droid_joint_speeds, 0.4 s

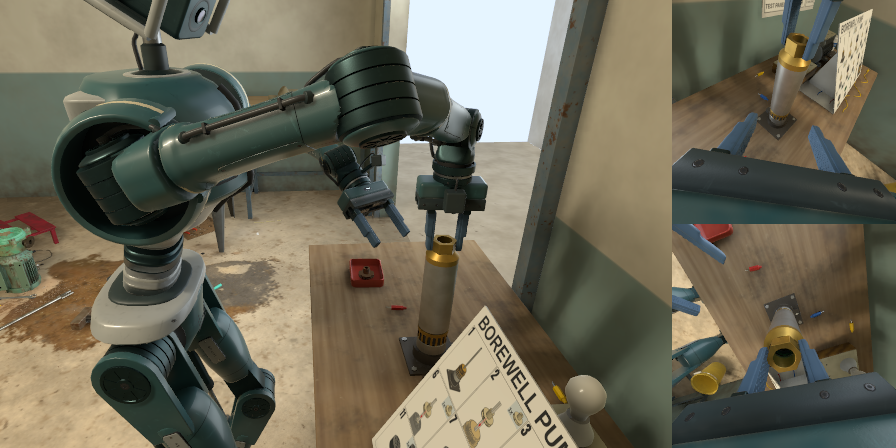R joints 112 16 -119 83 -65 72 153, 506 -69 263, 0 0 -100, 99 -10 0, 41. L joints 55 54 -75 127 -132 36 22, 430 47 221, 45 -70 -55, -84 -54 0, 72. Torso joints 454. Base. Camera 267 -746 633, 6 90 -44, 100 -6 1

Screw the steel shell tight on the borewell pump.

[0.00, 0.00, 0.00, 0.00, 0.00, 0.00, -0.04, 0.50, 0.00, 0.00, 0.00, 0.00, 0.00, 0.00, 0.00, 0.35, 0.000, 0.000, 0.000, 0.000]
